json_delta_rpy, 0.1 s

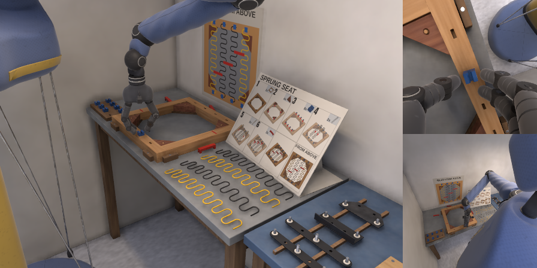R 426 -219 72, 0 1 -100, -68 73 0, 30, tips 0 -27 177, 15 26 178, -15 25 178. Base. Camera -541 -1128 696, 75 49 -45, 55 -84 0

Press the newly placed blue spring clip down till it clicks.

{"arm": {"position": {"x": -3.2, "y": 0.7, "z": 4.4}, "rotation": {"roll": 0.1, "pitch": 0.3, "yaw": 3.3}}}
